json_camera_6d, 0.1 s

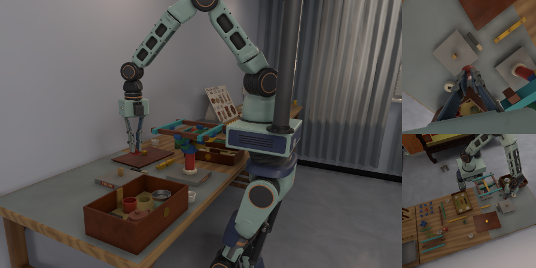R -251 47 1069, -2 97 26, 79 -14 60, 12. Base. Camera 1273, 3 -97 -25
{"arm": {"position": [-0.251, 0.047, 1.069], "rotation": [-0.612, -0.220, 0.760, 0.790, -0.142, 0.596], "gripper": 0.012}, "base": [0.000, 0.000, 0.000]}

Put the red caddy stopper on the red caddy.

{"arm": {"position": [-0.247, 0.062, 1.018], "rotation": [-0.639, -0.215, 0.738, 0.769, -0.149, 0.622], "gripper": 0.000}, "base": [0.000, 0.000, 0.000]}
